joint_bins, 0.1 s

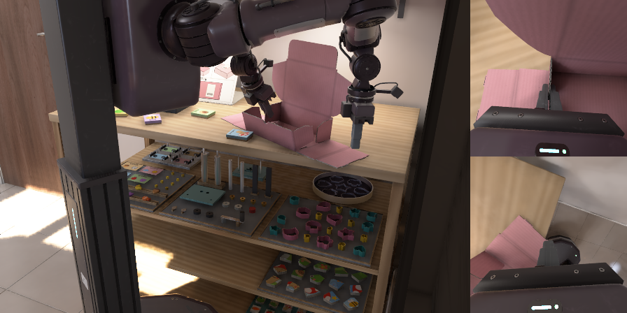R joints 112 46 -128 96 -67 13 -5, 503 -276 65, 0 0 -100, -61 -79 0, 0. L joints 103 30 -123 109 -55 -29 -14, 535 113 41, 52 1 -85, 1 -100 0, 3. Torso joints 728. Base. Camera -398 -963 506, 54 74 -40, 80 -59 0

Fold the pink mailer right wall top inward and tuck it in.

123 127 132 122 126 127 110 0 128 128 128 128 128 128 128 11 128 128 128 128
